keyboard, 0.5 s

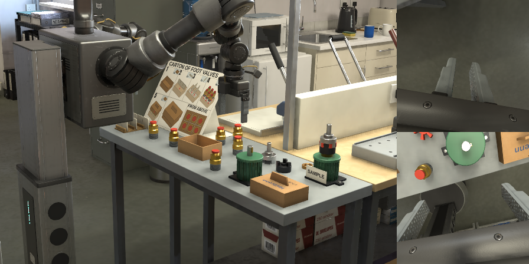R 116 523 1938, 0 100 0, 55 0 -83, 110. L -303 650 2809, 0 100 0, -99 0 -11, 22. Base. Camera 754, 0 29 96, 100 -1 0

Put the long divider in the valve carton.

L> d3 r2 s16 e11
